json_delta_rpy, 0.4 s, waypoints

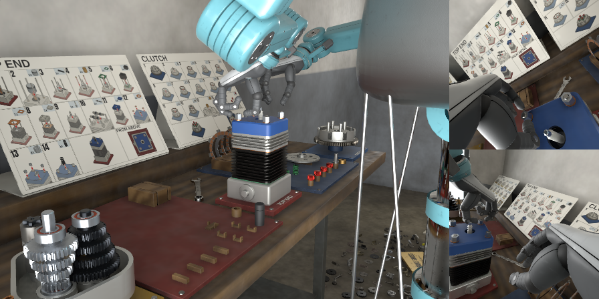R 515 -29 210, -32 39 -86, 52 84 19, 21, tips 15 29 125, 21 65 125, 4 65 125. L 431 157 188, 0 0 -100, -76 -64 0, 12, tips 17 -28 106, 17 -66 108, 6 -43 74. Base. Camera -312 704 340, 80 -55 -23, -57 -82 -1

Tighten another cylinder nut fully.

{"right": {"position": {"x": 0.2, "y": 0.4, "z": 0.0}, "rotation": {"roll": -0.2, "pitch": -0.2, "yaw": -0.1}, "thumb": {"thumb_x": 0.5, "thumb_y": 0.6, "thumb_z": -0.3}, "index": {"index_x": 0.0, "index_y": 0.1, "index_z": 0.0}, "middle": {"middle_x": 0.0, "middle_y": 0.2, "middle_z": 0.1}}, "left": {"position": {"x": 0.0, "y": 0.0, "z": -4.0}, "rotation": {"roll": -0.1, "pitch": -0.2, "yaw": 0.0}, "grip": 0.08, "thumb": {"thumb_x": 0.5, "thumb_y": -4.0, "thumb_z": 0.5}, "index": {"index_x": 0.5, "index_y": 4.5, "index_z": -0.5}, "middle": {"middle_x": 0.0, "middle_y": -0.4, "middle_z": -0.8}}, "base": {"forward": -0.4, "left": 0.1, "turn_left": 0.0}}
